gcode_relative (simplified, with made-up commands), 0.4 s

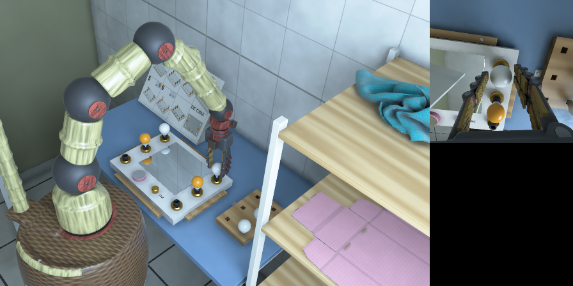R 508 -238 106, 1 0 -100, -23 -97 0, 54. Base. Camera -645 -665 1307, 70 27 -66, 40 -92 5

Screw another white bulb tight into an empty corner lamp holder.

G91 G1 X-0.4 Y0.5 Z0.5 A-0.2 B0.5 C41.1 S54.2
